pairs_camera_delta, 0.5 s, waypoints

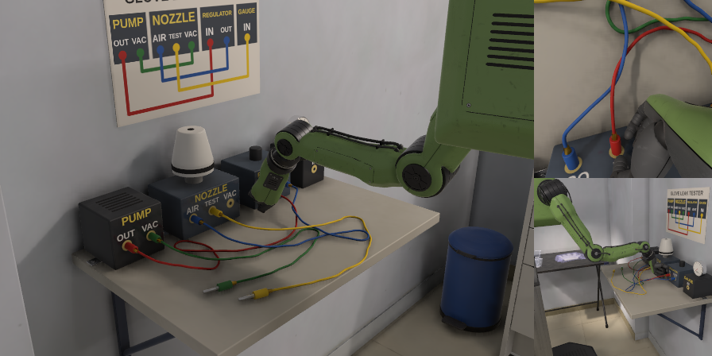R -5 24 1333, -22 0 98, -33 94 -7, 14, tips 17 26 107, 17 68 107, 7 44 74, -10 40 66. Base. Camera 570, -1 -93 -37

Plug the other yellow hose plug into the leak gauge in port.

position x=+9 y=-16 z=-39 rotation rx=-12.3 ry=+17.1 rz=+24.1 grip=-1 thumb thumb_x=+0 thumb_y=+0 thumb_z=+0 index index_x=+0 index_y=-1 index_z=+0 middle middle_x=+0 middle_y=+0 middle_z=+0 ring ring_x=+0 ring_y=+1 ring_z=-1 | base forward=+0 left=+0 turn_left=+0.0
